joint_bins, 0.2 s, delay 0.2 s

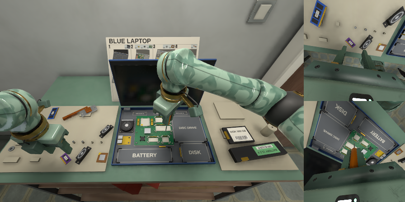R joints 77 22 -70 110 126 -136 -94, 417 -60 126, 1 1 -100, -74 67 0, 16. L joints 105 74 -112 136 108 -93 88, 333 296 82, 0 0 -100, -5 -100 0, 47. Torso joints 323. Base. Head -1 47. Camera 151 -1 508, 68 -1 -73, -1 -100 0

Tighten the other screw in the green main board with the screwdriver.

125 132 127 129 120 135 102 31 128 128 128 128 128 128 128 109 128 128 128 128 128 128
